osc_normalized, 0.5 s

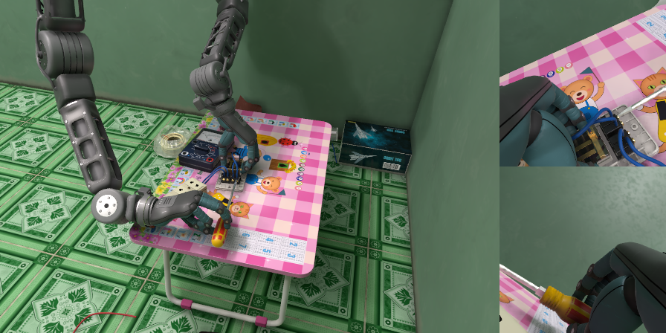R 508 -410 333, 78 24 -58, 54 23 81, 22, tips 15 28 124, 24 65 125, 6 65 125, -10 43 56. L 424 -203 321, -9 -25 -96, -95 -28 16, 35, tips 15 -22 124, 21 -71 125, 4 -71 125, -12 -70 121. Base. Camera 812 -887 924, -36 71 -61, 88 47 3

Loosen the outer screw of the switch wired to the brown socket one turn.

[-0.001, 0.001, -0.017, -0.011, 0.119, -0.002, 0.85, -0.006, -0.045, 0.020, 0.002, 0.017, 0.006, 0.005, 0.018, 0.006, 0.000, 0.000, 0.000, 0.000, 0.000, 0.000, 0.000, 0.000, 0.000, 0.59, 0.000, 0.000, 0.000, 0.000, 0.000, 0.000, 0.000, 0.000, 0.000, 0.000, 0.000, 0.000, 0.000, 0.000, 0.000]
